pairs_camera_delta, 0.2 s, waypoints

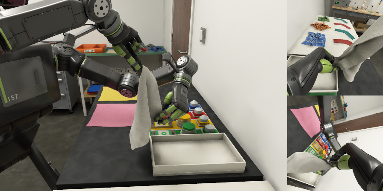R -19 -89 617, 56 75 34, -4 -39 92, 0, tips 14 39 126, 25 49 125, 7 52 127, -10 41 60, -21 41 54. L 53 78 683, -65 74 17, -31 -47 83, 0, tips 15 -39 126, 25 -48 125, 7 -51 127, -10 -43 56, -22 -42 51. Base. Camera 494, -2 -92 -38

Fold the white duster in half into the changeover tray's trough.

R: grip=+1 thumb thumb_x=+1 thumb_y=+10 thumb_z=-3 index index_x=-2 index_y=-5 index_z=-2 middle middle_x=-1 middle_y=-5 middle_z=-2 ring ring_x=+0 ring_y=+0 ring_z=-1 little little_x=+0 little_y=+0 little_z=+0 | L: position x=-6 y=+4 z=+2 rotation rx=+0.1 ry=+0.0 rz=+0.1 thumb thumb_x=+1 thumb_y=-18 thumb_z=-5 index index_x=-3 index_y=+7 index_z=-3 middle middle_x=-1 middle_y=+9 middle_z=-4 ring ring_x=+0 ring_y=+0 ring_z=+0 little little_x=+0 little_y=+0 little_z=+0 | base forward=+0 left=+0 turn_left=+0.0
